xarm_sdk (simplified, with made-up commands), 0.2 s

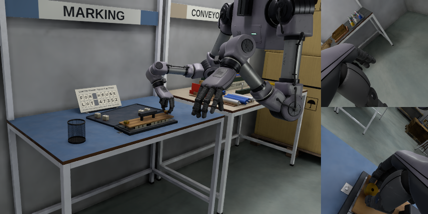R 309 -358 61, 0 0 -100, -50 87 0, 21, tips 15 29 124, 22 66 126, 5 64 125, -12 43 56, -28 40 51. L 380 331 260, 1 0 -100, -91 -42 -1, 96, tips 15 12 123, 26 -105 124, 5 -106 125, -16 -106 122, -40 -102 103. Base. Camera 773 1148 501, -26 -93 -26, -96 26 5
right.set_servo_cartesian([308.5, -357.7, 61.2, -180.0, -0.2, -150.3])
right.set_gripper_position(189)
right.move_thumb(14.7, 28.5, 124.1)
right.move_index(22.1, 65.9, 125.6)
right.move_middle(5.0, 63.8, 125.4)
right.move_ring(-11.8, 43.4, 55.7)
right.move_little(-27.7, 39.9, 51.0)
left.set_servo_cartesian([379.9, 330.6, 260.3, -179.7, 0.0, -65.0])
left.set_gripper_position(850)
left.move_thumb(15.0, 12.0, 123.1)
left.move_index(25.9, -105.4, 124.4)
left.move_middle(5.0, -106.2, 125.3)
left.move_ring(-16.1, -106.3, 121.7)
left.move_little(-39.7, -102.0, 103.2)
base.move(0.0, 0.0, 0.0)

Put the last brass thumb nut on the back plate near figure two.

right.set_servo_cartesian([308.6, -357.8, 58.5, -179.9, -0.2, -150.3])
right.set_gripper_position(56)
right.move_thumb(16.7, 41.5, 121.1)
right.move_index(22.1, 58.9, 123.6)
right.move_middle(5.0, 59.2, 123.9)
right.move_ring(-11.7, 43.5, 55.8)
right.move_little(-27.3, 39.5, 51.2)
left.set_servo_cartesian([379.9, 330.5, 260.3, -179.7, 0.0, -65.0])
left.move_thumb(15.0, 11.9, 123.1)
base.move(0.2, 0.1, 0.0)
